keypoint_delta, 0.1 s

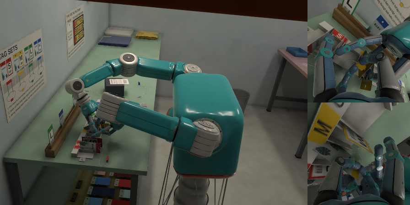R -186 720 1120, 56 82 -10, 82 -57 -6, 0, tips 0 -5 111, 76 0 121, 0 6 111, -76 0 122. L -194 718 1091, -88 48 5, -47 -88 11, 9, tips 0 11 111, 76 0 122, 0 -12 111, -85 0 117. Base. Camera 788, 4 46 89, 100 -8 0

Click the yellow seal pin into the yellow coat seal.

R501497495497503499504498498t500516482m500478479r500500500 L503498506503509501495493502t500485487i500500500m500523479r499500500 B500500500
